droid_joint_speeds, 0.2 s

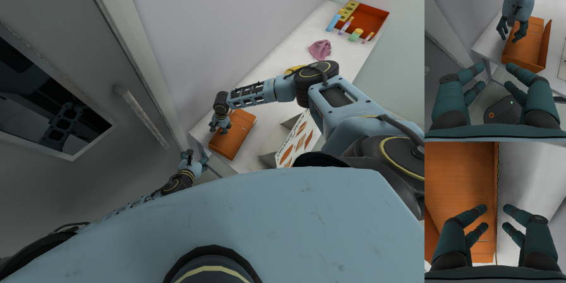R joints 71 32 -114 82 76 -54 16, 458 -169 37, 1 0 -100, 74 67 1, 26, tips 19 -21 131, 19 21 131, -19 21 131, -19 -21 131. L joints 9 35 -79 129 -24 -68 149, 305 -11 148, 64 -36 -67, -49 -87 0, 34, tips 18 25 131, 19 -25 131, -19 -26 131, -19 25 131. Torso joints 841. Base. Head -17 66. Camera 110 -18 717, 39 -12 -91, -30 -95 0

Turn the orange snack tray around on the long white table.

[0.00, 0.00, 0.00, 0.00, 0.00, 0.00, 0.00, 0.85, 0.000, 0.027, 0.000, 0.000, -0.024, -0.004, 0.000, -0.031, -0.002, 0.000, 0.026, 0.002, 0.00, 0.00, 0.00, 0.00, 0.00, 0.00, 0.00, 0.69, 0.000, 0.000, 0.000, 0.000, 0.000, 0.000, 0.000, 0.000, 0.000, 0.000, 0.000, 0.000, 0.000, 0.000, 0.000, 0.00, 0.00, 0.00]
